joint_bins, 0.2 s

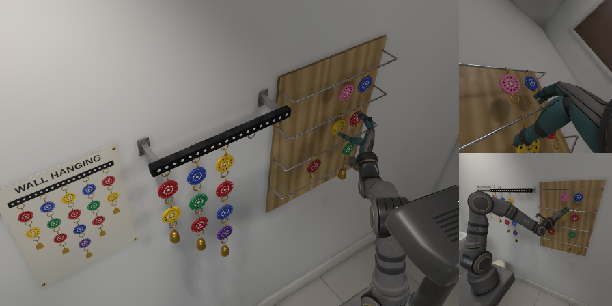R joints 0 14 -38 121 -3 -61 75, 520 -282 1224, 100 1 0, 1 -85 53, 72, tips 12 -3 105, 18 82 106, 3 81 105. Torso joints 566. Base. Camera -203 653 2167, 60 -40 -69, -55 -84 1

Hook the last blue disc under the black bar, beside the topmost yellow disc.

144 142 123 95 109 138 147 230 128 128 128 128 128 128 128 128 128 128 128 128 128
